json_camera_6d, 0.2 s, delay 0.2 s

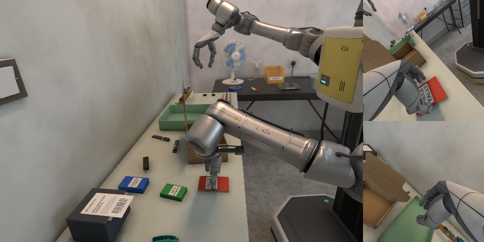R 110 -259 1014, 9 92 38, -100 7 5, 24, tips 15 31 135, 25 71 135, 6 71 135, -11 72 131. L 109 180 713, 9 92 39, -17 40 -90, 65, tips 12 -11 134, 25 -91 136, 6 -92 135, -11 -92 131. Base. Camera 1257, -9 -92 -38
{"right": {"position": [0.110, -0.259, 1.014], "rotation": [-0.014, 0.378, -0.926, -0.996, 0.074, 0.045], "gripper": 0.024, "thumb": [0.015, 0.031, 0.135], "index": [0.025, 0.071, 0.135], "middle": [0.006, 0.071, 0.135], "ring": [-0.011, 0.072, 0.131]}, "left": {"position": [0.109, 0.180, 0.713], "rotation": [0.981, -0.017, -0.193, -0.171, 0.398, -0.902], "gripper": 0.065, "thumb": [0.012, -0.011, 0.134], "index": [0.025, -0.091, 0.136], "middle": [0.006, -0.092, 0.135], "ring": [-0.011, -0.092, 0.131]}, "base": [0.000, 0.000, 0.000]}

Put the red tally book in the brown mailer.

{"right": {"position": [0.110, -0.259, 1.014], "rotation": [-0.014, 0.379, -0.925, -0.996, 0.074, 0.046], "gripper": 0.024, "thumb": [0.015, 0.031, 0.135], "index": [0.025, 0.071, 0.135], "middle": [0.006, 0.071, 0.135], "ring": [-0.011, 0.072, 0.131]}, "left": {"position": [0.110, 0.190, 0.718], "rotation": [0.981, -0.016, -0.193, -0.171, 0.398, -0.902], "gripper": 0.065, "thumb": [0.012, -0.011, 0.134], "index": [0.025, -0.091, 0.136], "middle": [0.006, -0.092, 0.135], "ring": [-0.011, -0.092, 0.131]}, "base": [0.000, 0.000, 0.001]}
